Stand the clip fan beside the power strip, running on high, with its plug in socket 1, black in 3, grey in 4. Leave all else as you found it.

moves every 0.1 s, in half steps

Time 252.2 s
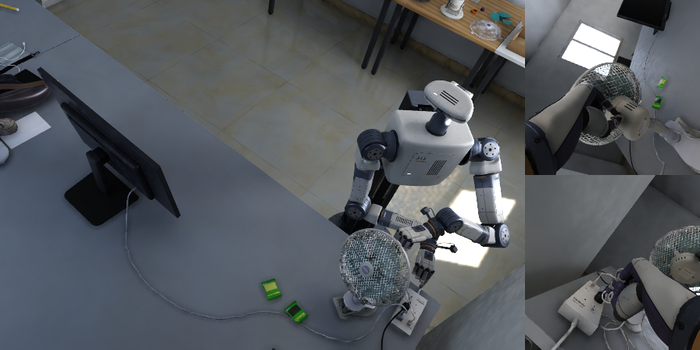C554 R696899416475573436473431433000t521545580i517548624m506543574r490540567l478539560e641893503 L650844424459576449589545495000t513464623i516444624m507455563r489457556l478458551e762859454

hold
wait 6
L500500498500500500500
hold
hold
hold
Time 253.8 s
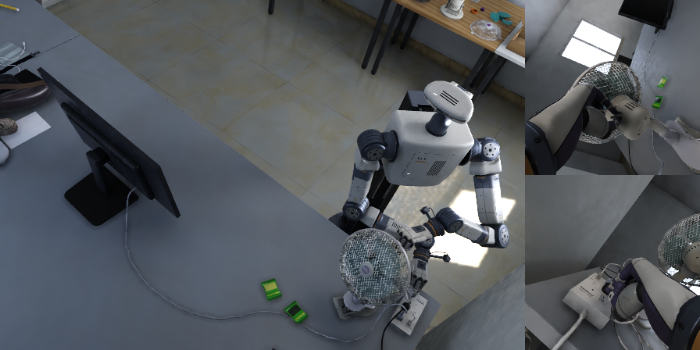C554 R692912411475573436473431433000t521545580i517548624m506543574r490540567l478539560e639893502 L651844424460576450589544496005t515468624i516439624m506456569r490460561l479460555e762859454

R493536491 L510480507496504498500t500509501l500501504
R498522498 L519472513494510498500t500504501m500500502r500499503
R500516500 L529470518492516495500i500499500r500500502l500500501
R502508500 L536472523490522493500
R502498502e496500496 L540480525487528491500m500500502r500500501
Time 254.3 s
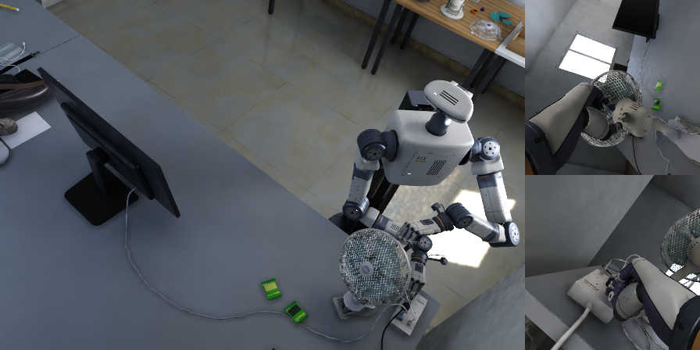C554 R691916411475572435473431433000t521545580i517549625m506543574r490540567l478539560e639893502 L657837428456575450590540481015t515474625i515432625m506456572r490460566l478461559e768853452

R507476509e496500498 L544490527485532489500m500500502
R513452517 L546498529481536489500m500500502
R516434531 L548502533481540489500
R511432545 L548502535481540487500
R501440566 L548502533481540487500
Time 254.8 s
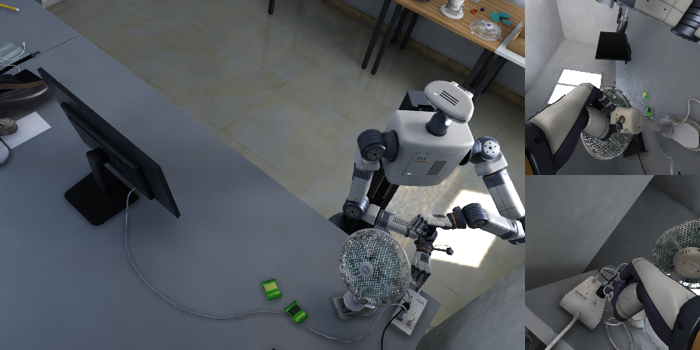C554 R694903418475573436473431432000t521545580i517548624m506543574r490540567l478539560e639893504 L668837436448572453582525448015t515474625i515432625m506457574r490460566l478461559e782845453

R490450585e479508547 L546504531481540487500
R485454597e472506552 L546504531481540487500
R485458597 L544504531481538487500
R489472563 L529502520487524491500
hold
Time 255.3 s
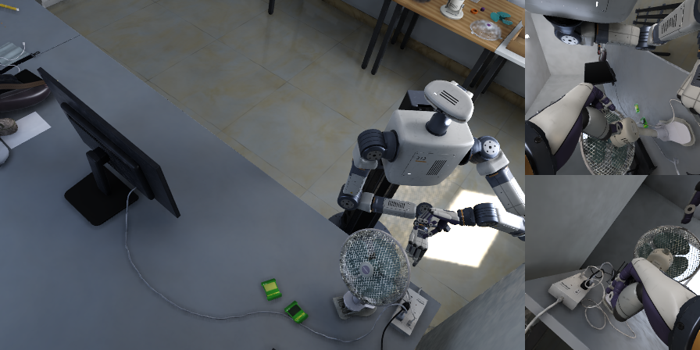C554 R691894437475573436473431432000t521545580i517548624m506543574r490540567l478539560e634895516 L677837443443570458566509426015t515474625i515432625m506457574r490460566l478461559e790841456

hold
R500502498 L500502498502500500500
L500500500
hold
hold
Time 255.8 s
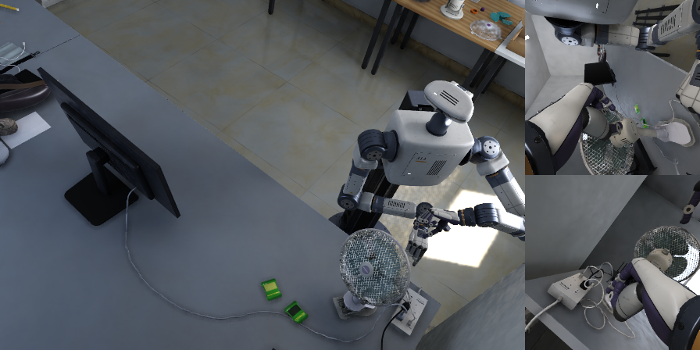C554 R691893438475573436473431433000t521545580i517548624m506543574r490540567l478539560e634895516 L677837443442570458565509425015t515474625i515432625m506457574r490460566l478461559e790841456

hold
hold
hold
hold
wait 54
R501508480502498498500
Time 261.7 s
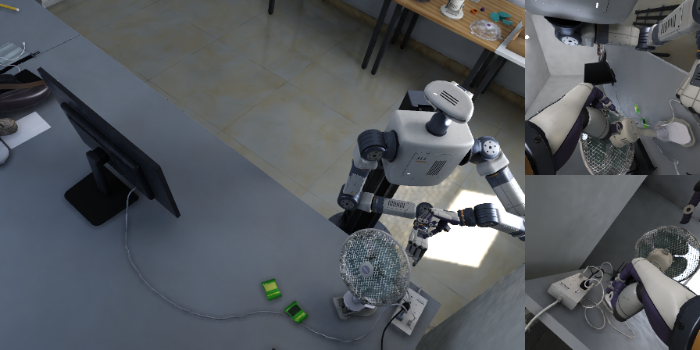C554 R691893437475573436473431433000t521545580i517548624m506543574r490540567l478539560e634895516 L677838443442570458566509425015t515474625i515432625m506457574r490460566l478461559e790841456

R503518458506498498500
R503528436508498497500
R503532424510496497500
R504536416512496495500e510496451
R504536418512496495500e510494451
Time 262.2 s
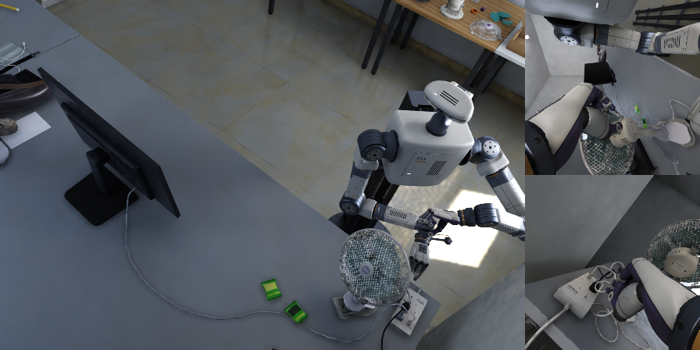C554 R692900422478578441473437427000t521545580i517548624m506543574r490540567l478539560e636894508 L677838443443570458566509425015t515474625i515432625m506457574r490460566l478461559e790841456

R501540432510498495500e507494460
R496542450506498496500
R492542467
R491538481502498500500
R493532489
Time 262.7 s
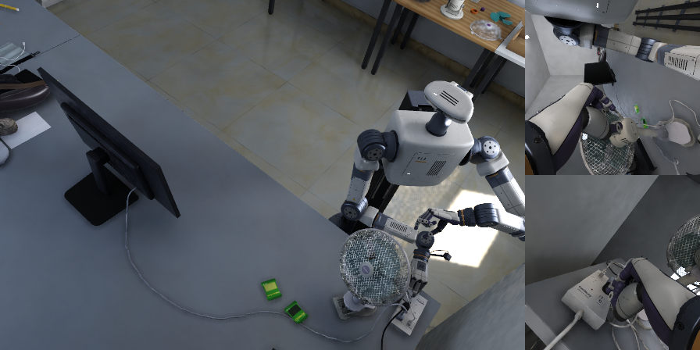C554 R691910411481581445473442423000t521545580i517548624m506543574r490540567l478539560e637893502 L677837443443570458566509425015t515474625i515432625m506457574r490460566l478461559e790841456

R494526494500500500500
R496516496
hold
hold
hold
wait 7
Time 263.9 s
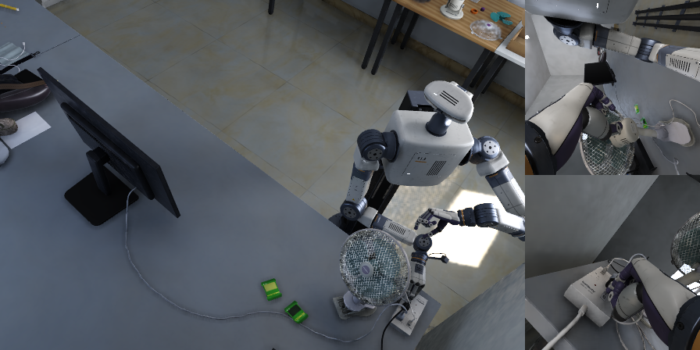C554 R690914410481581445473442423000t521545580i517548624m506543574r490540567l478539560e636893502 L677838443442570458566509425015t515474625i515432625m506457574r490460566l478461559e790841456

R500506500
R500512498
R500516498
R500516498
hold
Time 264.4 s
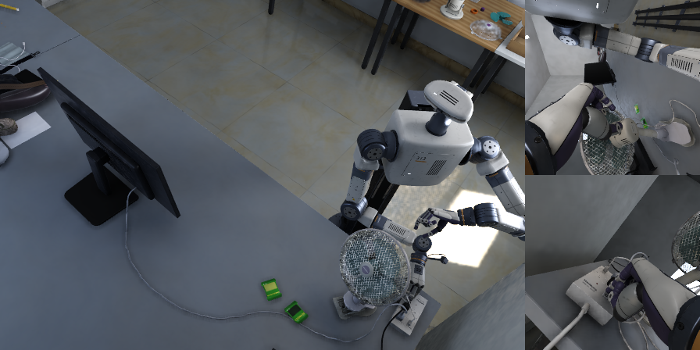C554 R691915410481581444473441424000t521545580i517548625m506543574r490540567l478539560e637893502 L677837443442570458566509425015t515474625i515432625m506457574r490460566l478461559e790841456

R500514498
hold
hold
hold
Ri500498499
